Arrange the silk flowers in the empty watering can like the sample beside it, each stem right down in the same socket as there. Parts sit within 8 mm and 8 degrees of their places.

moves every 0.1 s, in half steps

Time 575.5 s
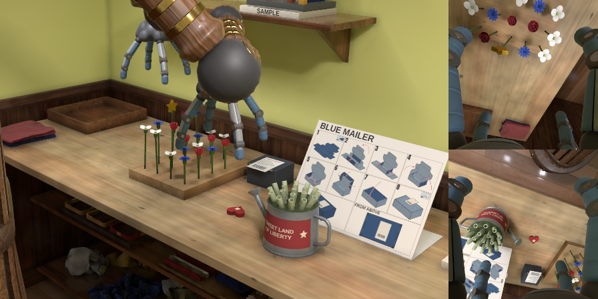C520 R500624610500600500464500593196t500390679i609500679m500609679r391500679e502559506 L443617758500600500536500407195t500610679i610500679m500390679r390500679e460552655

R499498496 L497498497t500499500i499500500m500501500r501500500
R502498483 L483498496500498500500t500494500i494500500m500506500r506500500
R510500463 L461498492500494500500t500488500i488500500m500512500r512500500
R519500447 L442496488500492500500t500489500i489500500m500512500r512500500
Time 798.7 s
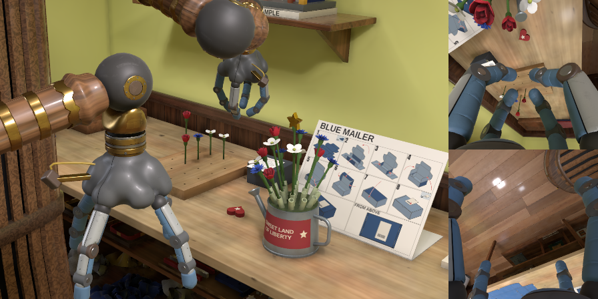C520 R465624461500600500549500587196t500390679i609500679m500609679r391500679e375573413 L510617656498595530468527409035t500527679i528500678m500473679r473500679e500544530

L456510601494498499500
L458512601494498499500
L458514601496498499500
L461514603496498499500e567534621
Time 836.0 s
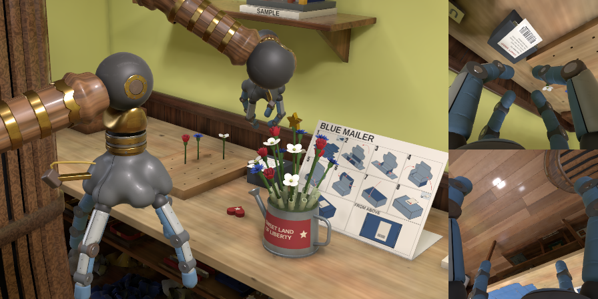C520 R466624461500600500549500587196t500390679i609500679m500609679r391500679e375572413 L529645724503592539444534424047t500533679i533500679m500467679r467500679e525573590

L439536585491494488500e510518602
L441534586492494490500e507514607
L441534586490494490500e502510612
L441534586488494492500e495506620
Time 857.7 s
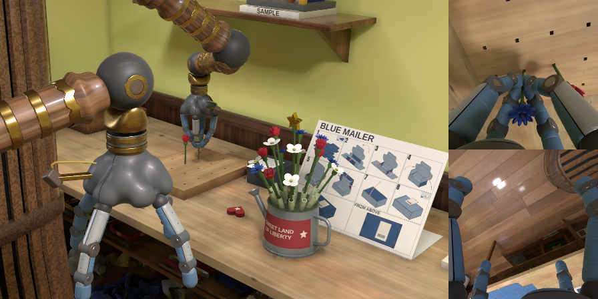C520 R466624462500600500549500587196t500390679i609500679m500609679r391500679e375573413 L479681768500600498485498401000t500509679i510499680m500489679r491500680e505580673

L496474501
hold
hold
L498498498
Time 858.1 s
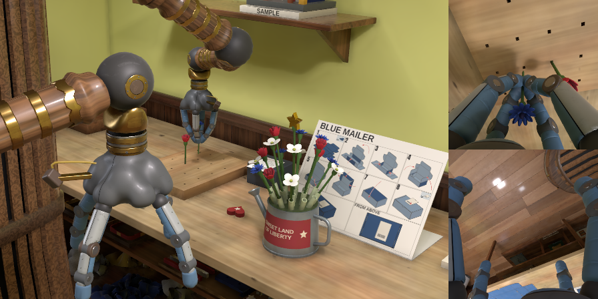C520 R466624462500600500549500587196t500390679i609500679m500609679r391500679e375573413 L479678768500600498485498401000t500509679i510499680m500489679r491500680e505579673

L498494498
L501474494502502500500i487502492r515501491
L507452486504504501500
L521438467506506501500
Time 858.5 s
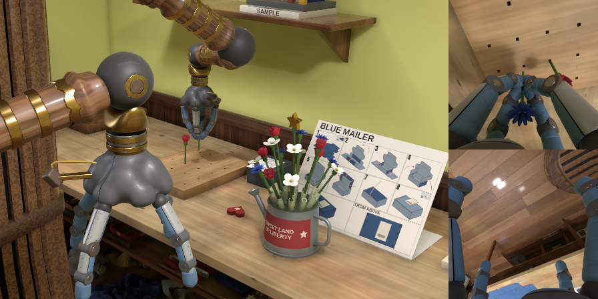C520 R466624462500600500549500587196t500390679i609500679m500609679r391500679e375573413 L480672766500600500484499401000t500509679i510500680m500489679r491500680e509578670

L534434448509508502500e555488425
L543436433507510503500e558486410
L549440426505508503500e553490403
L551446422505508503500e546492398
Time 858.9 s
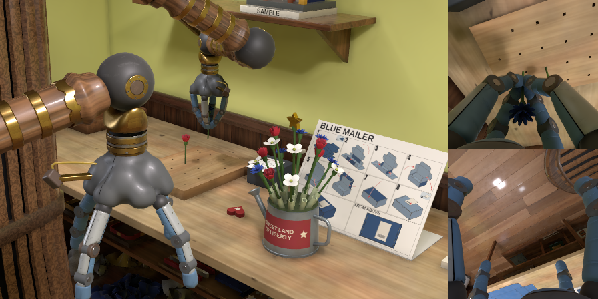C520 R466624461500600500549500587196t500390679i609500679m500609679r391500679e375573413 L489658753499600506477505403000t500509679i510500679m500490679r491500680e520576651

L553448421505508505500e539490395
L554450421505508505500e533490395
L554454419505508503500e526488394
L554456419503508505500e520486393
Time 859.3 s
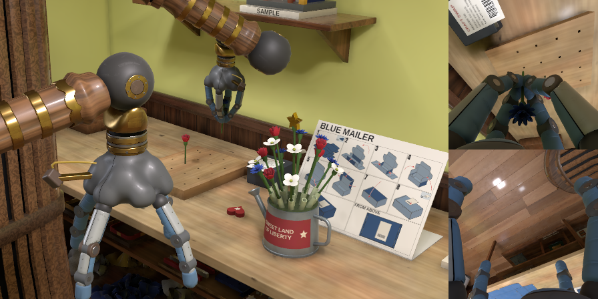C520 R466624462500600500549500587196t500390679i609500679m500609679r391500679e375573413 L501648736497599512471510405000t500509679i510500679m500490679r491500680e528574628

L556456418503508505500e514486395
L558456418503508505500e510484394
L556458416503508505500e503484393
L556460416505508505500e496482395
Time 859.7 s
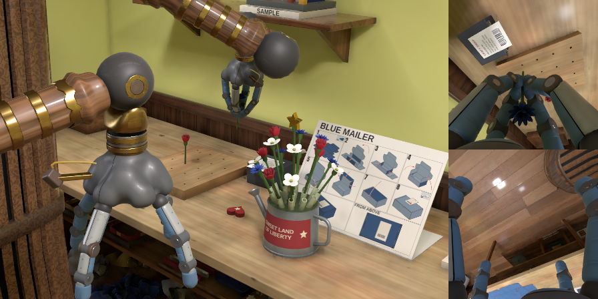C520 R466624461500600500549500587196t500390679i609500679m500609679r391500679e375573413 L514638718493599516465512407000t500509679i510500679m500490679r491500680e530570604

L556460418505508505500
L556460418503508505500
L556462416503506505500
L556464416503506505500e480478408
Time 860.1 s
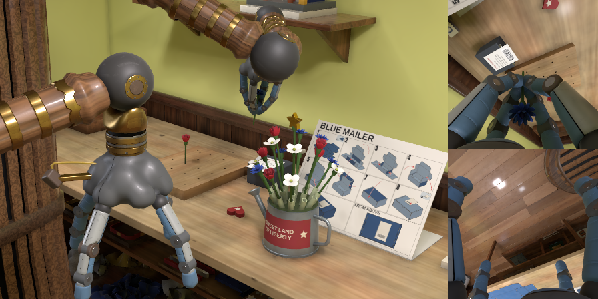C520 R466624461500600500549500587196t500390679i609500679m500609679r391500679e375572413 L527629700491597520459515410000t500509679i510500679m500490679r491500680e526567583

L556464418503508505500e477476413
L556464416505508505500e472480418
L556466416506508507500e469482423
L556466416504508507500
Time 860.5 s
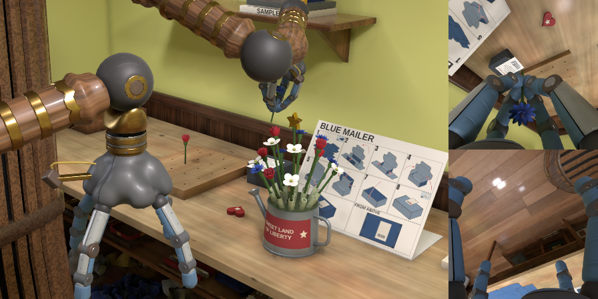C520 R466624461500600500549500587196t500390679i609500679m500609679r391500679e375573413 L539622681488596526453517413000t500509679i510500679m500490679r491500680e520563564

L556468416503508505500
L556470416503508505500
L555470414504508507500e470480447
L555472412504508507500m500511494e471480451
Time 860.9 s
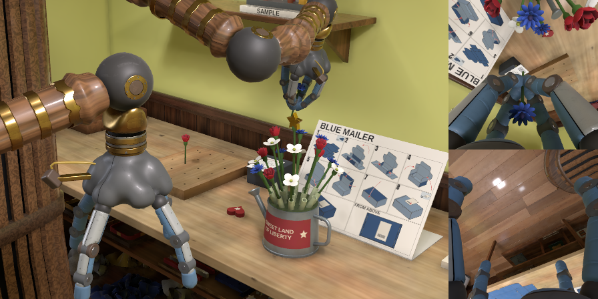C520 R466624461500600500549500587196t500390679i609500679m500609679r391500679e375572413 L552615662485594530447517417000t500509679i510500679m500490679r491500680e513559551

L553474413504508507500e472484457
L552478411504508507500e476486464
L550484409504508509500e477486468
L548492408504508509500e478490472
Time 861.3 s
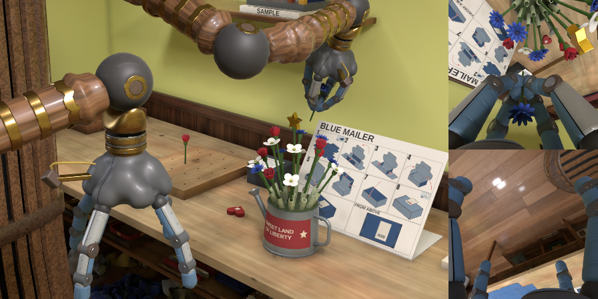C520 R465624461500600500549500587196t500390679i609500679m500609679r391500679e375572413 L564610642481592534441517421000t500509679i510500679m500489679r491500680e507556542

L544502409502510510500e481494478
L538512410502510510500e482498481
L530522412502508510500e483502485
L520538414503506512500e483508489
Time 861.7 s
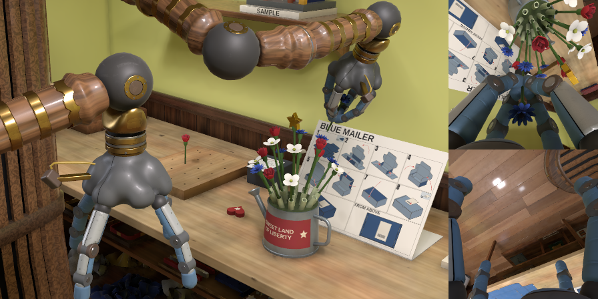C520 R465624461500600500549500587196t500390679i609500679m500609679r391500679e375572413 L572612621476589539434514426000t500509679i510500679m500489679r491500680e502556537

L511550418501508512500
L497564427499508513500
L481576439499506515500
L468586454499504515500e482530502
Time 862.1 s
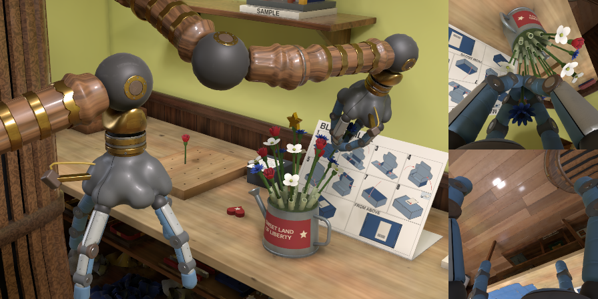C520 R465624461500600500549500587196t500390679i609500679m500609679r391500679e375573413 L572626604469585542429508430000t500509679i510500679m500489679r491500680e497561536

L459590470499504515500
L459586488499502513500
L460580505497502513500
L469564517496500511500e505526522
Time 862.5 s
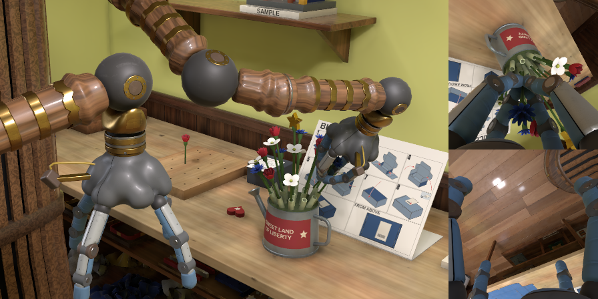C520 R465624461500600500549500587196t500390679i609500679m500609679r391500679e375573413 L562645600461582542427500431000t500509679i510500679m500489679r491500680e493570538

L481546518497500507500e508514517
L490524512
hold
hold
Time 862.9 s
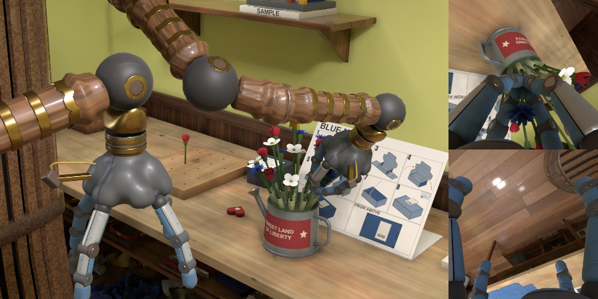C520 R466624461500600500549500587196t500390679i609500679m500609679r391500679e375573413 L560651603458581542427498431000t500509679i510500679m500489679r491500680e493572540

L499504504500500500500
L498512509502500500500
L496514511
L496512511
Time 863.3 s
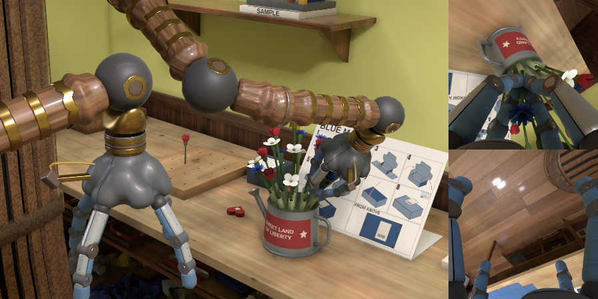C520 R465624461500600500549500587196t500390679i609500679m500609679r391500679e375573413 L560653603458580542427498431000t500509679i510500679m500489679r491500680e493573541

L496510509500502500500i487503493
L493508508
L488506509
L484504510502500502500
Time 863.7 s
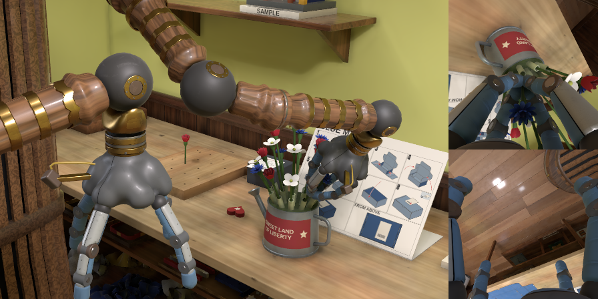C520 R465624461500600500549500587196t500390679i609500679m500609679r391500679e375573413 L558655605458580543427498432000t500509679i510500680m500489679r491500680e492575541

L482506510504500501500
L484510512504502501500
L488514513t501491495i488502493m499508495r513501492
L492514512502500502500t501493496i490502495m499506497r511501494
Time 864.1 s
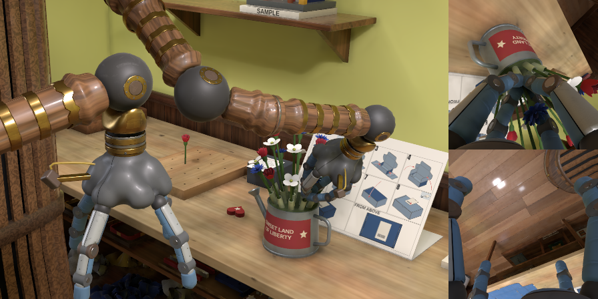C520 R465624461500600500549500587196t500390679i609500679m500609679r391500679e375573413 L555657607458579546426500433000t500510679i510501680m500489679r491500680e489578541

L495510507502500502500t501493496
Lt501492495r511501493
Lt501492495i490501494m499507496
hold
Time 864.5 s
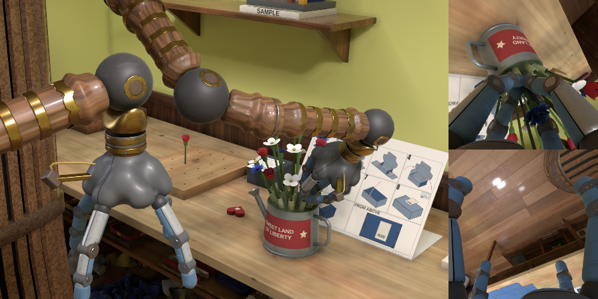C520 R465624461500600500549500587196t500390679i609500679m500609679r391500679e375573413 L555659607458578547426500433001t500510679i510501680m500489679r490500680e489579542

Lt501494497i493501496m500505497r509501495
Lt500498499i498500499m500502499r503500498
Lt500501500i501500500m500499500r499500500
Lt500501500i501500500m500498500r499500500
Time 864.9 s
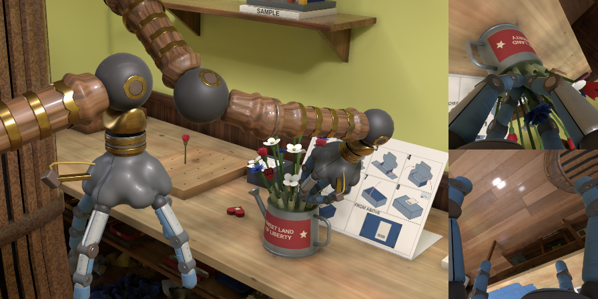C520 R465624461500600500549500587196t500390679i609500679m500609679r391500679e375573413 L555659607458578547426500433003t500511680i511501680m500488679r489500680e489579542

Lt500502500i502500500m500498500r499500500
Lt500502500i502500500m500497500r498500500
Lt500505499i506500500m500495500r494500499
L499498504t500509499i510500499m500491500r490500499
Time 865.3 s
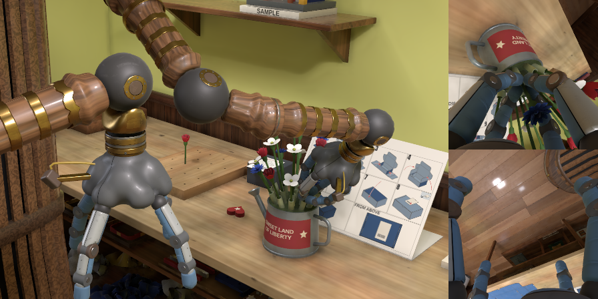C520 R465624461500600500549500587196t500390679i609500679m500609679r391500679e375573413 L555659607458578547426500433011t500515679i515501679m500484679r486500679e489579542

Lt500507499i508500499m500494500r492500499
Lt500504500i505500500
L498500502
hold
hold
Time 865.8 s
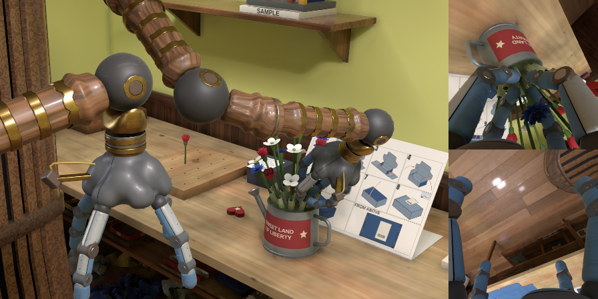C520 R465624461500600500549500587196t500390679i609500679m500609679r391500679e375573413 L555659607458578546426500433022t500521679i521501679m500479679r479500679e489579542

L518502498i499500500
L538504496e539486520
L548504496e549482526
L552504495e550482532
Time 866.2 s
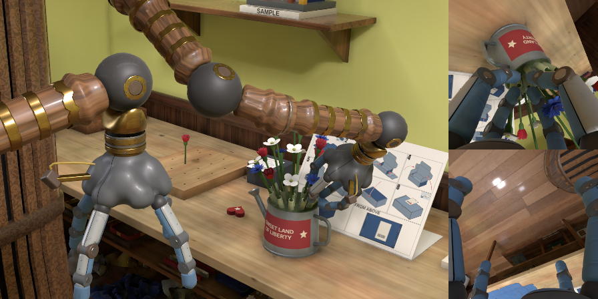C520 R465624461500600500549500587196t500390679i609500679m500609679r391500679e375573413 L563659606457578547426500433022t500521679i521501679m500479679r479500679e495577545

L552500495e553482536
L553494497498498498500t500501500i501499500m500499500e556478539
L551466501495494497500e556466533
L547436510495490495500t500502500i502500500m500498500r499500500e552454522
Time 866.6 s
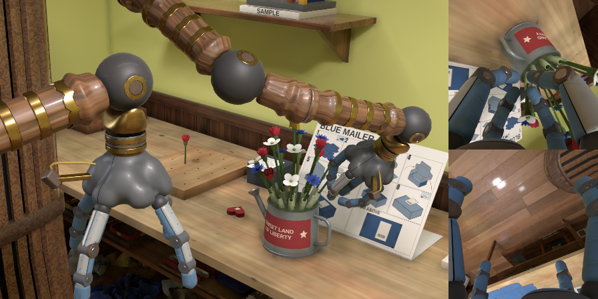C520 R466624461500600500549500587196t500390679i609500679m500609679r391500679e375573413 L575655605456579544428499430024t500522679i521500679m500479679r479500679e506571552

L535420521495488495500t500501500
L521416532493490495500t500502500i502500500m500498500r498500500
L508414547492490493500r498500500
L499414560494490493500t500502500i502500500m500498500r497500500e520462500
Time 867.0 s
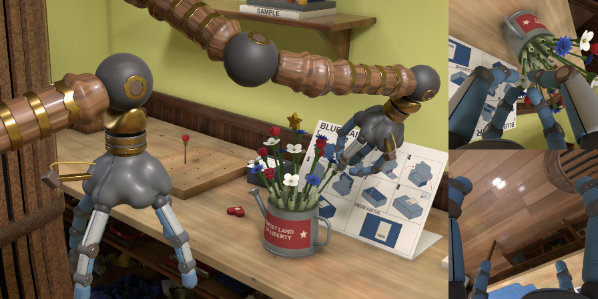C520 R465624461500600500549500587196t500390679i609500679m500609679r391500679e375573413 L579636613457583536434499425028t500524679i523500679m500477679r477500679e512562552

L487420572496490493500r498500500e523464501
L479430582494490493500t500501500i502500500m500498500r498500500
L470444586494490493500t500501500
L462456588496492493500t500502500i502500500m500498500r498500500
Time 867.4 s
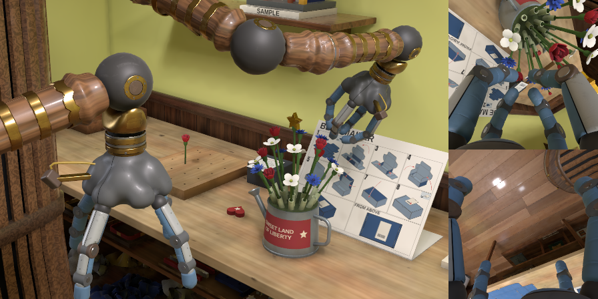C520 R465624461500600500549500587196t500390679i609500679m500609679r391500679e375573413 L575622630460587529440499420031t500525679i525500679m500475679r475500679e516556552

L452468590496492493500e513494514
L446478591496492493500i502500500m500498500r498500500e514496517
L440488591498492492500r499500500e512504520
L435496590498492492500t500501500r499500500e513506522
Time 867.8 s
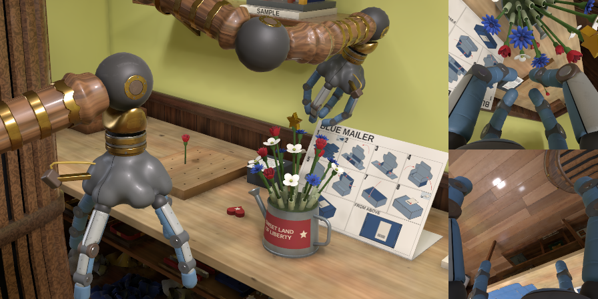C520 R465624461500600500549500587196t500390679i609500679m500609679r391500679e375572413 L563618649464590524445500416034t500527679i527500679m500473679r473500679e518555555

L433502588496492493500i501500500m500499500r499500500
L431506589496492493500
L431512587498494492500
L428516585498494492500e516514537
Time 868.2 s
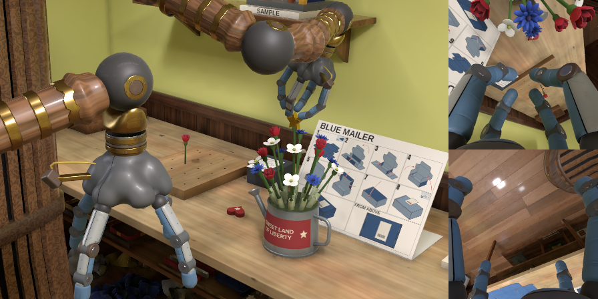C520 R466624461500600500549500587196t500390679i609500679m500609679r391500679e375573413 L548621668469593519450501414036t500527679i528500679m500472679r472500679e521558562

L428518583496494493500e519510543
L430516583496494493500e521512549
L428518583498494492500e518518555
L427520581498494492500e519516559
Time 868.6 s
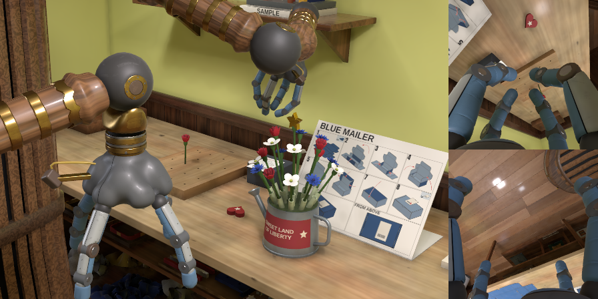C520 R466624461500600500549500587196t500390679i609500679m500609679r391500679e375573413 L533625686474595515454502411036t500528679i528500679m500472679r472500679e526560573

L427522581496494493500e520514565
L427524579496494491500e518516572
L427524579498494490500e515516577
L427524579498494492500e513514579
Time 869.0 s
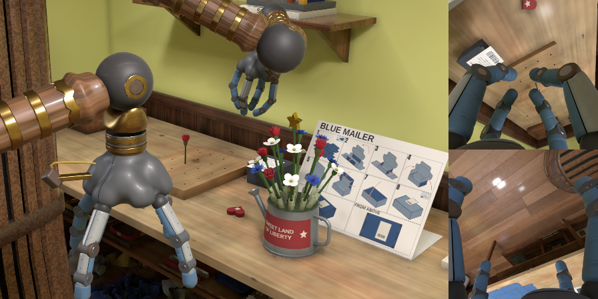C520 R466624461500600500549500587196t500390679i609500679m500609679r391500679e375573413 L517631704479597511458502409036t500528679i528500679m500472679r472500679e531563590

L427526579496494493500
L427526579496494493500
L427528577498494492500
L427530577498494492500e497512593
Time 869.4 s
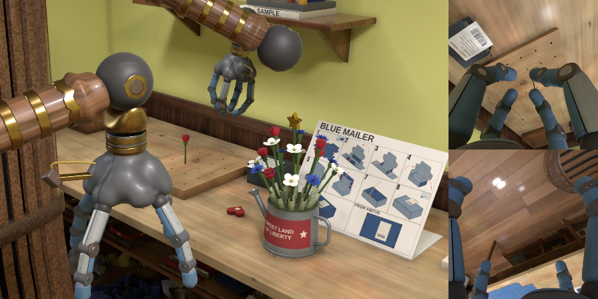C520 R466624462500600500549500587196t500390679i609500679m500609679r391500679e375573413 L502637721484598507463501407036t500528679i528500679m500472679r472500679e532567612

L426530575498494492500e492508598
L426530575496494493500e485512599
L426532575496494493500e479514601
L428536575498494492500e472514600
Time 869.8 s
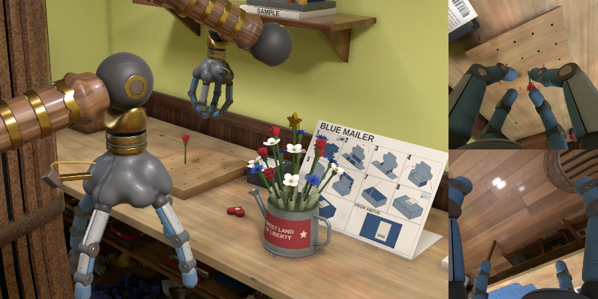C520 R466624462500600500549500587196t500390679i609500679m500609679r391500679e375573413 L486645738489599503467499406036t500528679i528500679m500472679r472500679e529570636

L430538572498496490500e468512597
L429540571498496490500e461510596
L436544565498494492500e456512589
L444548555496494493500e455512575
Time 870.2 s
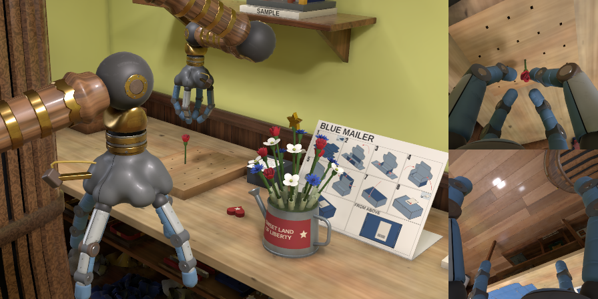C520 R466624462500600500549500587196t500390679i609500679m500609679r391500679e375573413 L472655753495600499471498404036t500528679i528500679m500472679r472500679e520572658

L463546537498496492500e464512553
L479538519499498494500
L493522506
L498506498502500498500
